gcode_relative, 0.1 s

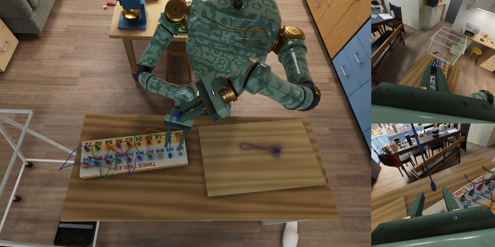R 587 -73 1043, 88 7 -47, 9 -100 1, 45. L 599 -39 1337, 53 -69 -49, -79 -61 0, 13. Base. Camera 877 44 1849, -45 -11 -89, -32 95 4

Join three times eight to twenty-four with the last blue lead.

T1 G91 G1 X9.4 Y1.1 Z-2.7
T2 G91 G1 X0.0 Y0.0 Z0.0 A0.0 B0.0 C0.0 S0.0
